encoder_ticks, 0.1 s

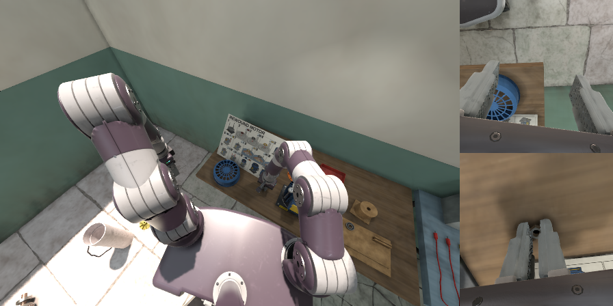R joints -16 59 38 73 -1 10 34, 418 -83 15, 0 0 -100, 29 96 0, 12. L joints 43 6 25 122 1 26 -71, 270 379 297, 1 0 -100, 47 88 0, 80. Torso joints 849. Base. Camera 12 21 914, 55 16 -82, 27 -96 0
1860,2723,2476,2878,2039,2162,2434,12,2532,2114,2336,3440,2057,2346,1236,80,849,0,0,2048

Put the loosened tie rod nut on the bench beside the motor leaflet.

1859,2723,2475,2877,2038,2164,2437,26,2532,2114,2336,3441,2057,2346,1236,80,849,0,0,2048
